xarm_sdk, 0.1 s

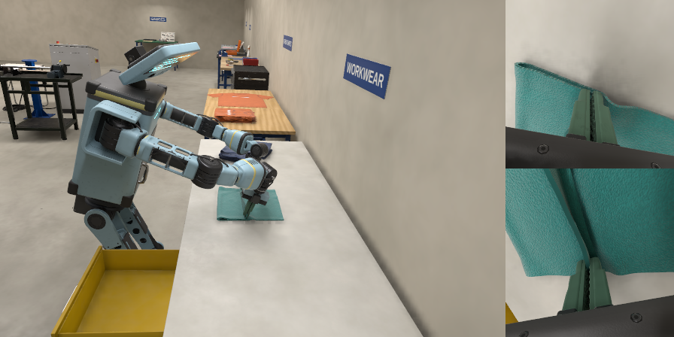R 514 -128 830, -35 1 -94, 93 -3 -35, 3. L 516 146 828, -36 1 -93, 93 -1 -36, 3. Base. Camera 368 -1464 1614, 11 91 -39, 99 -10 5
right.set_servo_cartesian([513.9, -128.4, 829.9, -159.2, 0.1, 88.4])
right.set_gripper_position(24)
left.set_servo_cartesian([516.2, 146.5, 828.2, -158.8, -0.4, 89.2])
left.set_gripper_position(20)
base.move(0.0, 0.0, 0.0)

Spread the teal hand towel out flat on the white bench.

right.set_servo_cartesian([520.5, -129.9, 827.3, -158.4, 0.0, 88.4])
right.set_gripper_position(94)
left.set_servo_cartesian([522.1, 147.7, 825.2, -157.8, -0.4, 89.1])
left.set_gripper_position(136)
